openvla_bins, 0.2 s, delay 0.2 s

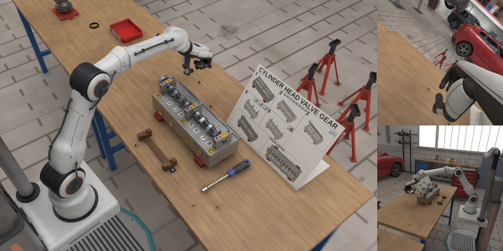R 29 -249 1622, 0 66 75, 71 -53 46, 6, tips 24 47 155, 25 86 157, 9 62 105, -14 57 94, -30 56 85. Base. Camera 1178, 0 -65 -76

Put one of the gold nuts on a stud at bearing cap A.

135 132 143 128 128 127 12 128 128 128 128 128 128 128 128 128 128 128 128 128 128 128 128 128 128
